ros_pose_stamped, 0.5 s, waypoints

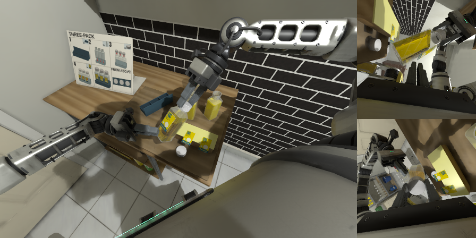R 349 -162 229, -11 64 -76, 20 -74 -64, 42. L 332 -44 165, -57 -82 3, -1 4 100, 5. Base. Head -24 52. Camera 109 -31 500, 56 -25 -79, -41 -91 0
right_pose: {position: {x: 0.3486, y: -0.1622, z: 0.2292}, orientation: {x: -0.932, y: -0.113, z: 0.018, w: 0.343}}
right_gripper: {position: 0.0415}
left_pose: {position: {x: 0.3316, y: -0.0444, z: 0.1645}, orientation: {x: 0.663, y: -0.220, z: -0.206, w: 0.686}}
left_gripper: {position: 0.0046}
base: {forward: 0.0000, left: 0.0000, turn_left: 0.000}
head: {pan: -0.418, tilt: 0.908}

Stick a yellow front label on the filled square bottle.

right_pose: {position: {x: 0.3484, y: -0.1622, z: 0.2299}, orientation: {x: -0.931, y: -0.113, z: 0.018, w: 0.346}}
right_gripper: {position: 0.0317}
left_pose: {position: {x: 0.3344, y: -0.0594, z: 0.1822}, orientation: {x: 0.663, y: -0.221, z: -0.204, w: 0.686}}
left_gripper: {position: 0.0003}
